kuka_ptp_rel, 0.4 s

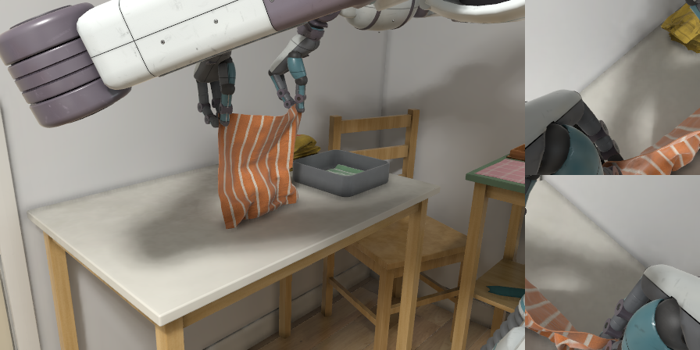R joints 94 60 -84 125 64 -80 63, 568 -205 244, -29 -1 -96, 95 5 -29, 0, tips 21 49 154, 32 64 155, 6 61 154. L joints 80 36 -68 117 57 -93 56, 595 28 244, -28 8 -96, -92 26 29, 0, tips 21 -52 151, 30 -67 154, 6 -66 152. Torso joints 525. Camera -117 753 439, 61 -73 -30, -77 -64 0

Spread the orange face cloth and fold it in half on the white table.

R: PTP_REL {A1 -1.65, A2 -1.42, A3 -0.46, A4 -3.68, A5 -1.52, A6 2.01, A7 -1.63}
R: GRIP(0.3)
L: PTP_REL {A1 -0.94, A2 -1.05, A3 -0.72, A4 -3.71, A5 -1.58, A6 2.28, A7 -2.08}
